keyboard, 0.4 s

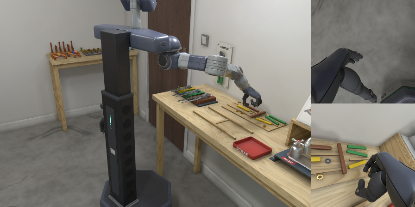R 551 663 1423, 0 100 1, 98 0 -17, 11, tips 18 28 106, 18 66 108, 6 43 74, -10 40 66, -21 39 60. L -376 1115 1925, 26 88 -40, 49 -48 -73, 96, tips 15 12 123, 21 -106 124, 4 -106 125, -13 -107 122, -28 -104 102. Base. Camera 1612, 0 41 91, 100 0 0

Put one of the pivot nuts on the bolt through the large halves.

R> d52 f30 s66 k1 e19
